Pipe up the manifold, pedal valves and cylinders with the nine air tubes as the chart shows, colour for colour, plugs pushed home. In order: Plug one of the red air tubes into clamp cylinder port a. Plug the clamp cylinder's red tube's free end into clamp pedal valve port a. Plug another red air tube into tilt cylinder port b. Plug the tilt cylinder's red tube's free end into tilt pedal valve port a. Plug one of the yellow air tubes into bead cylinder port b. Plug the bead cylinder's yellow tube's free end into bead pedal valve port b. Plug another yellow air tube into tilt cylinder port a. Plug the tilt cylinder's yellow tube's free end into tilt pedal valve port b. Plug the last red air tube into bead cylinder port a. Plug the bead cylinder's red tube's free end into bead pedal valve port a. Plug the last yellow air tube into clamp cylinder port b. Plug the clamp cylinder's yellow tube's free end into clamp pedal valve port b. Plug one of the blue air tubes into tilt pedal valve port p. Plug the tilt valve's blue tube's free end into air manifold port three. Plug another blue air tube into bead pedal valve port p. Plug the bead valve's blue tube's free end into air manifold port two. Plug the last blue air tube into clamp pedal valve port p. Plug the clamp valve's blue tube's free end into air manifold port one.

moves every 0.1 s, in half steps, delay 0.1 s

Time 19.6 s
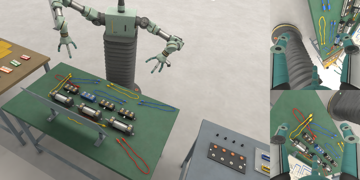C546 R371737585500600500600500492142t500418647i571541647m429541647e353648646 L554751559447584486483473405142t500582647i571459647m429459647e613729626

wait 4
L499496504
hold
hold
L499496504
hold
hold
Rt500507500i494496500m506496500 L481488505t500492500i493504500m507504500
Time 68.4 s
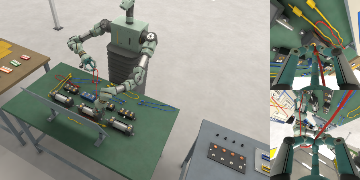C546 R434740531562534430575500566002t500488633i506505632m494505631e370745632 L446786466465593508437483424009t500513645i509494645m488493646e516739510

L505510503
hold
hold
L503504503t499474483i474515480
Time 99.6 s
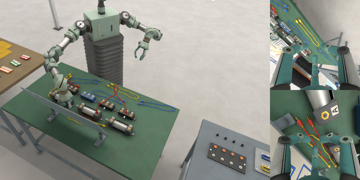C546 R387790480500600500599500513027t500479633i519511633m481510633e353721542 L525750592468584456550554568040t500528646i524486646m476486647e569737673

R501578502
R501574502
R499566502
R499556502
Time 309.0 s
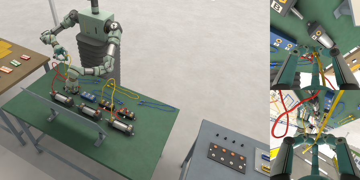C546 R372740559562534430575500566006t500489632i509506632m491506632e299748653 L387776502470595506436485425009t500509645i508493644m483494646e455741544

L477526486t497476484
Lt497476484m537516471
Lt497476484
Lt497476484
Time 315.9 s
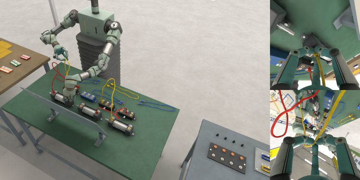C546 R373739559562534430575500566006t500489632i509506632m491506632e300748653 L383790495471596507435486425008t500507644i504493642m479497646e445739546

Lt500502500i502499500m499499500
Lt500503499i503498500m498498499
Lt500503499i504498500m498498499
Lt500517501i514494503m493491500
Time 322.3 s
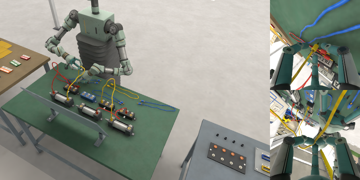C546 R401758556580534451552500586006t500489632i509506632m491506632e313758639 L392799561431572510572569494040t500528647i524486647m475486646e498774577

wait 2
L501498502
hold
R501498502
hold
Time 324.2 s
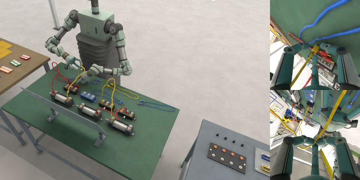C546 R401758556580534451552500586006t500489632i509506632m491506632e313758639 L391801561431572510572569494037t500526647i523487647m476487646e496775578

Lt500495500i495503500m504502500
Lt500495500i495503500m504502500
Lt500495500i495503500m504502500
Lt500495500i495503499m504502500
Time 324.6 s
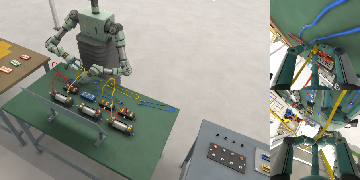C546 R401758556580534451552500586006t500489632i509506632m491506632e313758639 L391801561431572510572569494023t500519647i516491647m482490646e496775578

Lt500495500i495503499m504502500
Lt500495500i495503500m504502500
Lt500495500i499500500m500500499
Lt500495497i492504496m508505496
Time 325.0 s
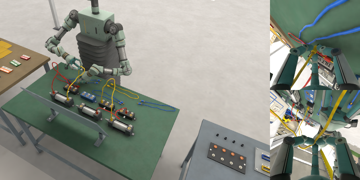C546 R401758556580534451552500586006t500489632i509506632m491506632e313758639 L391801561431572510572569494015t500514647i513493647m484491647e496775578

Lt500486491i479512485m521512486
Lt500477484i469517474m532518476
Lt500476483i467517471m534518473
Lt500477485i467516473
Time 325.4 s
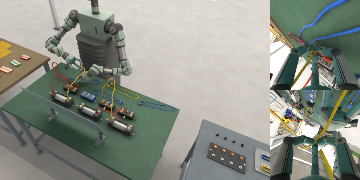C546 R401758556580534451552500585006t500489632i509506632m491506632e313758639 L391801561431572510572569494009t500510645i511496646m486493646e496775578

hold
Lt500479486
Li467515473
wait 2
Rt500501499i499498498m501499498
Rt500494500i505502500m495502500
Rt500490501i509504501m491505501
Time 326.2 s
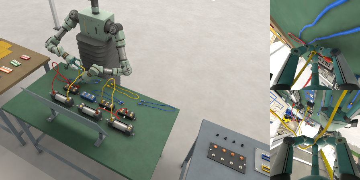C546 R401758556580534451552500586007t500488632i509507632m491506631e313758639 L391801561431572510572569494008t500509644i511496645m486492645e496775578

Rt500491500i510504501m491505501
Rt500494500m494503501 Li467514472
Rt500498500
hold
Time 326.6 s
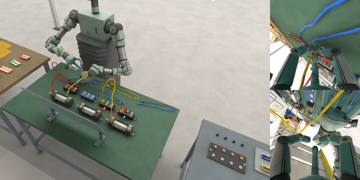C546 R401758556580534451552500586027t500478632i518511632m482511632e313758639 L391801561431572510572569494008t500509644i510496645m486493645e496775578

hold
Li466513473m534517474
R497496505
R483486513
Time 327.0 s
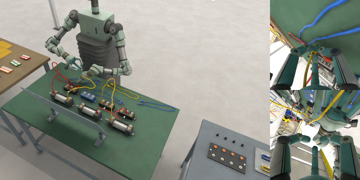C546 R401758556580534451552500586028t500478633i519511632m482511632e313758639 L391801561431572510572569494008t500509644i510495645m486493646e496775578

R462474527
R433458543 Lt500479487i466513472m535516473
R412446556501502502500 L499492504
R391436563505506505500 L499470504
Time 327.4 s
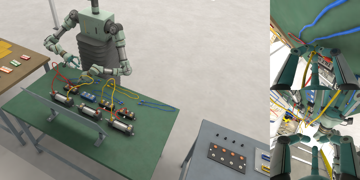C546 R394754560580534451552500585028t500478633i519511632m482511632e309756642 L391801561431572510572569494008t500509644i510495645m486492646e496775578

R382430568509510510500 L497444503501496498500
R376426568512516513500 L490416501506484490500e470474450
R374424568515520517500 L479402498509468481500
R373424566517522518500 L466416497511450474500
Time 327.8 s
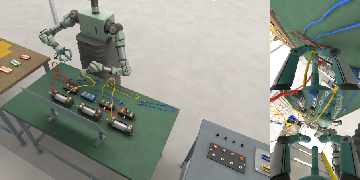C546 R375744570575541448557499582028t500478633i519511632m482511632e297745655 L390793561433574508574568498008t500508644i510495645m486492646e495773574

R371424565518524520500 L455440496512436468500t500481488i465513472m534516474
R373426564518524520500 L451462495512426468500
R374426562518526520500 L448472492510422468500e362466453
R384430559516524519500 L443478482507420471500e359462462
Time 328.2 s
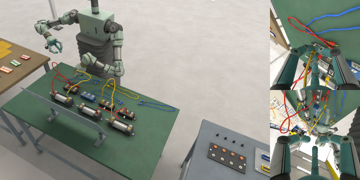C546 R353733580563553443568498573028t500478633i519511633m482511632e287728670 L383784560446584493580554528008t500509644i510495645m486492646e480767563

R396436552513522517500 L438486470503420474500e360458472
R418450541510518514500 L433498446500430479500e375464485
R440462531509514510500 L433510429498444486500e397472495
R466476520 L442518427497460490500
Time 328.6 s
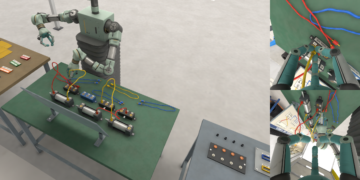C546 R337724587551562440576500565028t500478633i519511632m482511632e285715682 L373783553465591477568542560008t500509644i510495645m486492646e458762558

L458516439496474495500
L477510461
Lt500478484i469517473m533519474
hold
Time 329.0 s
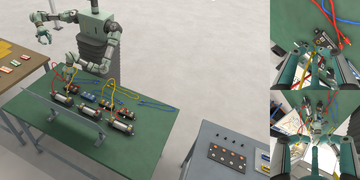C546 R333722589548564440578500563028t500478633i519511632m482511632e284712685 L367786544472591471560540569008t500509644i510495645m486492646e448759558

hold
hold
hold
L502498499
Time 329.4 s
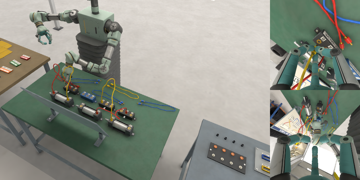C546 R333722589548564440578500563028t500478633i519511632m482511632e284712685 L366786544472591471560541569008t500509644i510496645m486492646e448759558

hold
hold
hold
hold
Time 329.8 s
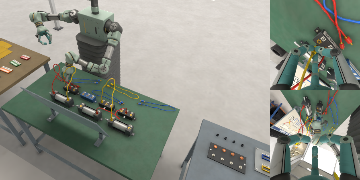C546 R333722589548564440578500563028t500478633i519511632m482511632e284712685 L366786543472591471560541569008t500509644i510496645m486492646e448759558

hold
hold
hold
hold
L500512500499498498500
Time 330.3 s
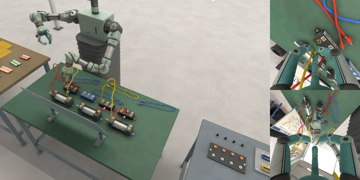C546 R333722589548564440578500563028t500478633i519511632m482511632e284712685 L366786543471591471560541569008t500509644i510496645m486492646e448759558

L500526500499498496500
L500532500
L501526502499500496500
L502520501
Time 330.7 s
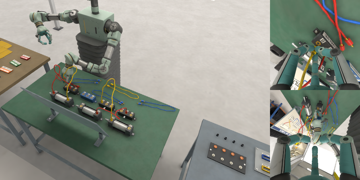C546 R333722589548564440578500563028t500478633i519511633m482511632e284712685 L366789543473592470560540569008t500509644i510496645m486492646e448760559

L502516501
L502514501
L502510501
L502508501
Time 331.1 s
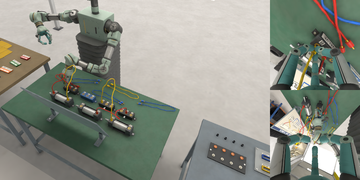C546 R333722589548564440578500563028t500478633i519511632m482511632e284712685 L366793543474592470561540569008t500508644i510496645m486492645e448761560

hold
hold
hold
hold
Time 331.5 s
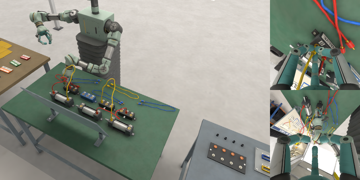C546 R333722589548564440578500563028t500478633i519511633m482511632e284712685 L366793543474592469561540569008t500508644i510496645m486492645e448761561

hold
hold
L504510501
L505518503
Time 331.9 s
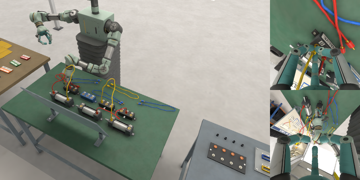C546 R333722589548564440578500563028t500478633i519511632m482511632e284712685 L366793543474592469561540569008t500508644i510496645m486492645e448761561

L505522503
L505522503
L505526503
L505530503
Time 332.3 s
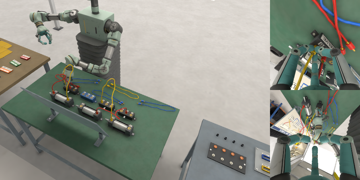C546 R333722589548564440578500563028t500478633i519511633m482511632e284712685 L366795543474591469560540569008t500508643i510495645m486491645e448762561

L505532503
L505526503
Lt500484490i471508479m531519475
hold
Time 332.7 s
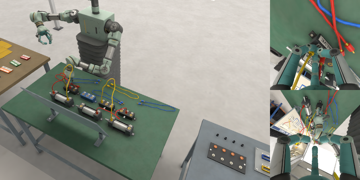C546 R334722589548564440578500563028t500478633i519511632m482511632e284712685 L367797543474591469560541569001t500503640i509503642m489495644e449763562

hold
hold
hold
hold
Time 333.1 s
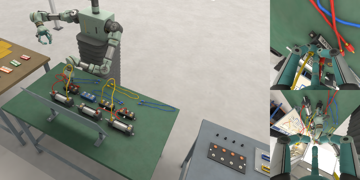C546 R333722589548564440578500563028t500478633i519511633m482511632e284712685 L367797543474591469560540569001t500503641i509503642m489496644e449763562

hold
hold
L499516502
L501514504
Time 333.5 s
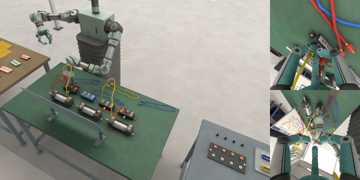C546 R333722589548564440578500563028t500478633i519511632m482511632e284712685 L367797543474591469560540569001t500503641i509503642m489496644e449763562

L503514503
hold
L503516503
L503518503
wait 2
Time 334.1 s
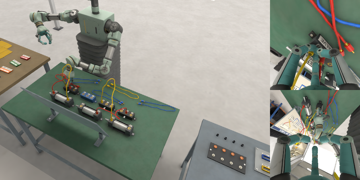C546 R333722589548564440578500563028t500478633i519511632m482511632e284712685 L367797543474591469560540569000t500503641i509503642m489495644e450763562

hold
L503508503t500489492i475510482m526513479
L503500503t500503500i490502494m512505492
L501498502t500519505i509491503m494493501
Lt500523506i516487504m485488504
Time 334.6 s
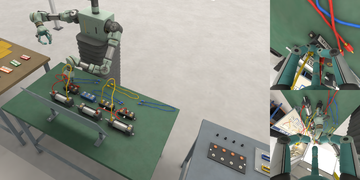C546 R333722589548564440578500563028t500478633i519511632m482511632e284712685 L367797544474592470561540569000t500503640i509501642m490500643e450763562

L501496502501500502500t500522506i514485504m483486504
Lt500521506i509490503m485487503
L507502504t500521506m490490502
Lt500521506m493493501
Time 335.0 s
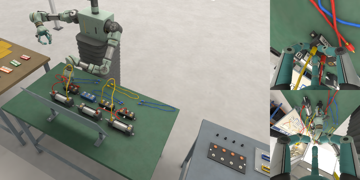C546 R333722589548564440578500563028t500478633i519511632m482511632e284712685 L366796544474592470561540569034t500517642i524487647m474485647e449763562

Lt500522506m496497500
Lt500523507m499500500
Lt500524507m501502500
Lt500525507m502503500
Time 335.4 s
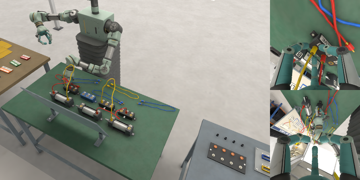C546 R333722589548564440578500563028t500478633i519511632m482511632e284712685 L366795543473591470560541569040t500521643i524486647m470481647e449763561

Lt500526507m503503500
R506500498501500502500 L509508504t500527506m503503500
R513514494509498510500 L516488512t500528506m503503500
R523534487520498519500 L525464522t500528506
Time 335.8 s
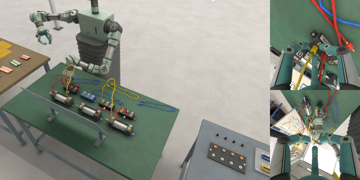C546 R333722589548564440578500563028t500478633i519511632m482511632e284712685 L366795543473591470560541569038t500523644i524486647m474484647e449763561

R538560479533496530500 L543436542t500525505
R548582472544494540500 L558408559501500504500t500495499m500502499
R558608469551494548500 L570392582t500482497e526434437
R560626469554492552500 L582392595499502504500t500481497e529382403
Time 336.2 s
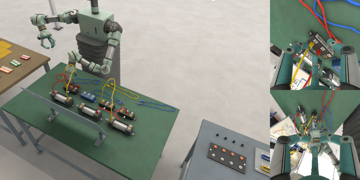C546 R338733586538581455576501565028t500478633i519511632m481511632e284713671 L373785550473592471560540569050t500543649i524486647m476486647e451761559

R556642470553494550500 L593392595498512499500m500499500e526348391
R550650472548494545500 L602398584496524493500e526350406
R545656475544494540500 L601416551492546488500
R542656480539494535500 L594438516489564484500
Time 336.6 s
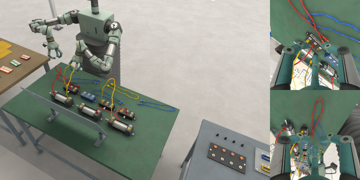C546 R345753582519596478574501568028t500478633i519511632m481511632e289714645 L384770563470591470563542565040t500529647i524486647m476486646e456742545

R536648486531494529500 L583460483486576485500
R526634491522496521500 L576472467484582486500e603536511
R517608493 L572480459480584487500e607540518
R508584498506498507500 L569482456478584487500e605532521
